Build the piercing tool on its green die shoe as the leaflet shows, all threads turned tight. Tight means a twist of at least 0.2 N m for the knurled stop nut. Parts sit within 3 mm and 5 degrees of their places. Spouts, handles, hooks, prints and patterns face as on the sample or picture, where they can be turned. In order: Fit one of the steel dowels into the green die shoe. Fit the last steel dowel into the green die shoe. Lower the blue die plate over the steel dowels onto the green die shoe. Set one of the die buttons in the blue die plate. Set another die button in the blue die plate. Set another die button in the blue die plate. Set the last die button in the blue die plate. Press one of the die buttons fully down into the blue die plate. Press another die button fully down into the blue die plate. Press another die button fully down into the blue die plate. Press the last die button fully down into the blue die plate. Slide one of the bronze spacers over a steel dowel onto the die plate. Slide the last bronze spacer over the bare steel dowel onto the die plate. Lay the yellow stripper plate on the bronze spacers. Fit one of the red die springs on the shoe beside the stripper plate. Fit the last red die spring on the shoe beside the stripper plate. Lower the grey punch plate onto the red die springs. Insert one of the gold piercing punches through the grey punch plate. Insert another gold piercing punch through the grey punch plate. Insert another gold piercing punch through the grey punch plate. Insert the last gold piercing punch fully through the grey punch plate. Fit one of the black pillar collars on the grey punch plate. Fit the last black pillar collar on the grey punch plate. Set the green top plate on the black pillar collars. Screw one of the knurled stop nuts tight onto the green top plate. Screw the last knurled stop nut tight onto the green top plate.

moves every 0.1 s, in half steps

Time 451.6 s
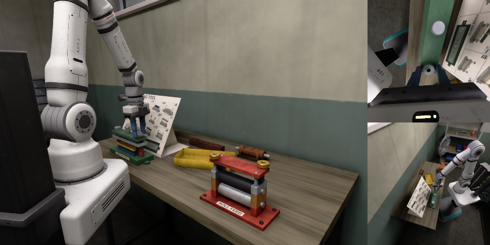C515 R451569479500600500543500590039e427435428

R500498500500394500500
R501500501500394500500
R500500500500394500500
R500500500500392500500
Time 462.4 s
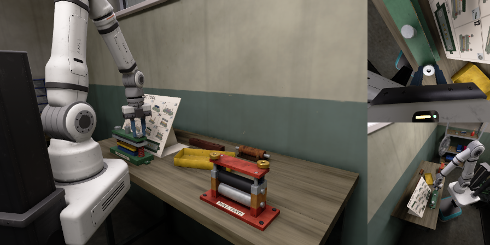C515 R451569479500600501594500533028e428436428

R500500497500606500500
R500500497500608500500
R500500497500608500500
R500500497500606500500
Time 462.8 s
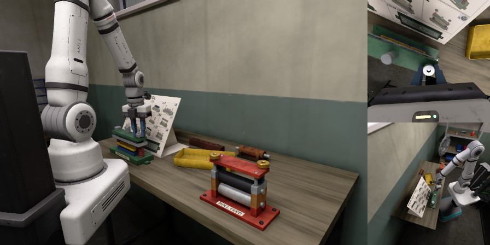C515 R451569479500600501590500457028e428436429

R500500497500606500500
R500500497500608500500
R500500497500608500500
R500500497500606500500
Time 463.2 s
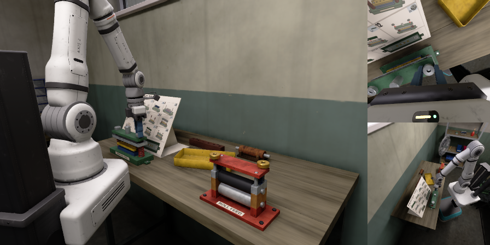C515 R451569479500600501534500406028e428436429

R499500499500606500500
R499500499500608500500
R499500499500608500500
R499500499500606500500
